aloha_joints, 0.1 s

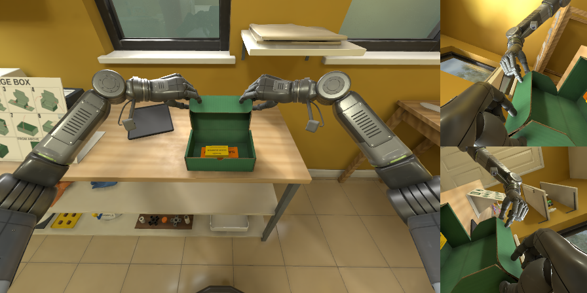R joints 76 37 -45 84 108 -52 -71, 635 -92 1007, 56 46 -69, -9 86 50, 23, tips 15 20 125, 15 72 126, 7 43 74, -10 40 66, -21 39 59. L joints 77 36 -45 82 110 -53 -73, 637 88 1008, 55 -48 -69, 11 86 -51, 22, tips 13 -19 124, 15 -68 125, 7 -43 72, -10 -41 64, -22 -39 58. Torso joints 189. Base. Head 0 35. Camera 159 0 1275, 72 0 -69, 0 -100 0
[1.340, 0.637, -0.793, 1.430, 1.918, -0.919, -1.271, 0.23, 0.013, -0.019, 0.124, 0.015, -0.068, 0.125, 0.007, -0.043, 0.072, -0.010, -0.041, 0.064, -0.022, -0.039, 0.058, 1.330, 0.653, -0.791, 1.460, 1.889, -0.904, -1.233, 0.24, 0.015, 0.020, 0.125, 0.015, 0.072, 0.126, 0.007, 0.043, 0.074, -0.010, 0.040, 0.066, -0.021, 0.039, 0.059, 0.189, 0.000, 0.000, 0.000, 0.002, 0.612]

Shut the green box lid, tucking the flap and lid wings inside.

[1.308, 0.655, -0.779, 1.476, 1.934, -0.943, -1.327, 0.21, 0.015, -0.021, 0.124, 0.015, -0.070, 0.126, 0.007, -0.043, 0.073, -0.010, -0.040, 0.065, -0.021, -0.040, 0.059, 1.298, 0.672, -0.774, 1.510, 1.909, -0.922, -1.285, 0.09, 0.018, 0.025, 0.124, 0.015, 0.074, 0.126, 0.007, 0.044, 0.074, -0.010, 0.041, 0.065, -0.021, 0.039, 0.059, 0.189, 0.000, 0.000, 0.000, 0.001, 0.612]
